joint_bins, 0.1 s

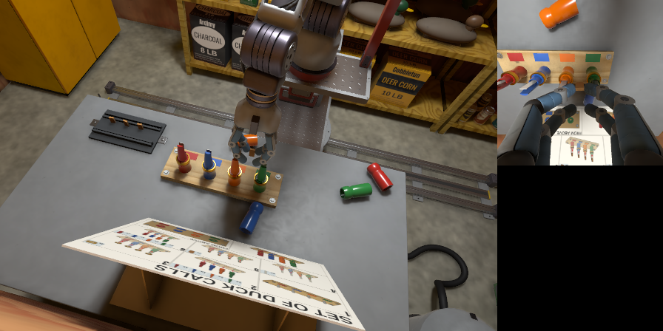R joints 10 17 114 3 38 -105, 801 -85 1010, 19 0 -98, -4 100 -1, 11, tips 18 -13 146, 18 13 147, -18 14 146, -18 -14 146. Torso joints 399. Camera 1188 -26 1583, -52 -8 -85, -26 96 6

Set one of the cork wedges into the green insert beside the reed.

126 131 130 128 124 130 15 128 128 128 128 128 128 128 128 128 128 128 128 128
